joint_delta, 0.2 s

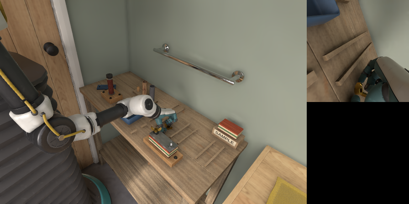R joints 2 10 76 -18 -38 2, 462 -377 -1, 6 -43 -90, 100 5 4, 14, tips 17 26 106, 17 68 108, 6 43 74, -10 41 66, -21 39 60. Torso joints 429. Base. Camera -67 -632 572, 68 44 -59, 57 -82 4

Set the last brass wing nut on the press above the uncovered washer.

R500500498500502501494t501504500i501495500m500500500r500500500l500500500 B500500500
